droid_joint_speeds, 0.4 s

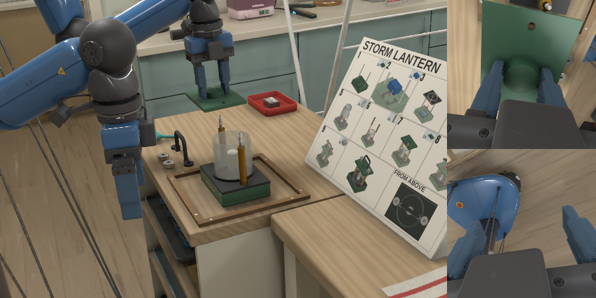R joints 27 -13 128 0 -114 -27, 312 -334 160, 1 -1 -100, 0 -100 1, 94. L joints -20 11 105 -1 -115 -56, 470 76 178, 3 0 -100, -97 -25 -2, 42. Torso joints 841. Base. Camera 404 -1068 539, 6 91 -40, 99 -10 -8

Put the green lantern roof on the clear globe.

[0.00, 0.00, 0.00, 0.00, 0.00, 0.00, 0.00, -0.40, 0.33, -0.44, 0.01, 0.07, 0.40, 0.68, 0.000, 0.000, 0.000, 0.000]
